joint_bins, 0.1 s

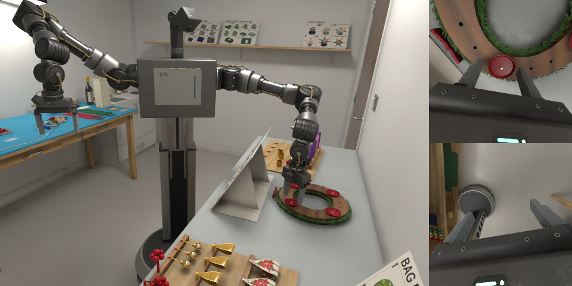R joints -13 128 5 133 -56 20 146, 345 -452 314, 0 0 -100, 0 -100 0, 110. L joints 77 56 -99 89 -71 -7 54, 491 452 59, 0 0 -100, 93 37 0, 67. Torso joints 837. Base. Camera 1397 -43 645, -92 16 -35, 16 99 3

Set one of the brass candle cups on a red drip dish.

128 128 128 128 128 128 128 255 126 140 131 138 127 126 141 155 128 128 128 128
